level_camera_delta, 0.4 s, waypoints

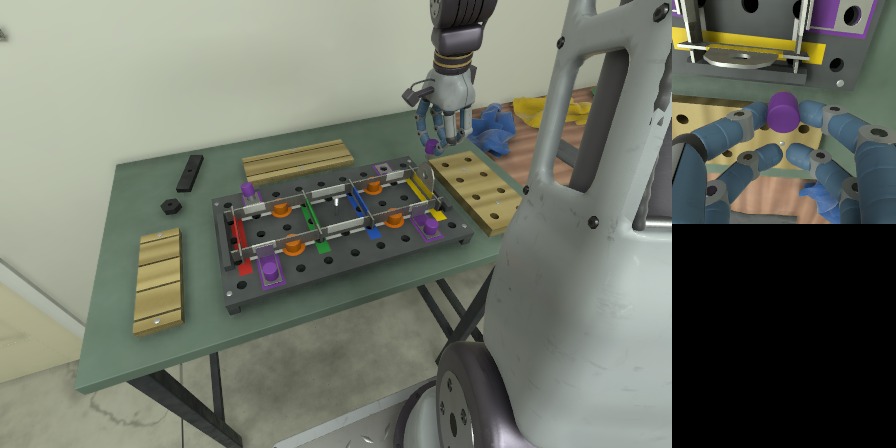R 210 359 561, 12 99 7, -45 0 89, 19, tips 18 -18 146, 18 18 146, -18 9 144, -18 -9 143. Camera 462, 0 73 68, 100 0 0

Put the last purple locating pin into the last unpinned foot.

R415522536500458500485t500507498i500490497m500500500r500500500
